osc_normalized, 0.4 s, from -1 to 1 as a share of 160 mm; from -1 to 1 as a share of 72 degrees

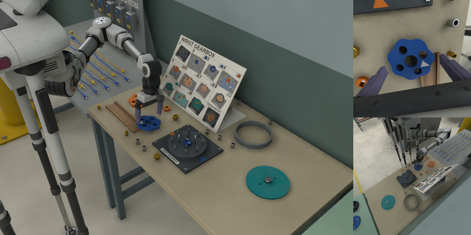R 519 -173 56, -15 0 -99, -98 -10 15, 110. Base. Camera -139 -1209 998, 49 62 -62, 78 -63 -2

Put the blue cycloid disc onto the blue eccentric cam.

[-0.004, 0.009, -0.003, 0.002, 0.003, 0.000, -1.00, 0.000, 0.000, 0.000]
